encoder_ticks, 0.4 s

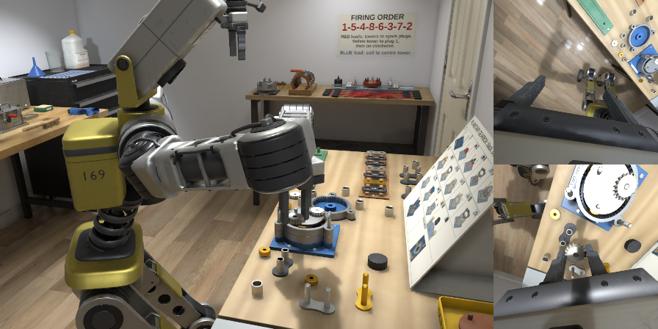R joints 118 56 -109 128 -75 85 -30, 335 -199 945, -1 -1 -100, 99 16 -1, 38. L joints -10 133 42 84 134 -115 24, 339 340 1229, 0 0 -100, 0 -100 0, 110. Torso joints 343. Base. Camera 54 -972 1366, 21 91 -35, 97 -24 -3
3395,2684,805,3504,1199,3012,1702,38,1938,3558,2525,3003,3570,738,2326,110,343,0,0,2048

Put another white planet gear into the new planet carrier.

3375,2501,786,3377,1217,2940,1997,32,1938,3558,2525,3003,3571,737,2326,110,343,0,0,2048
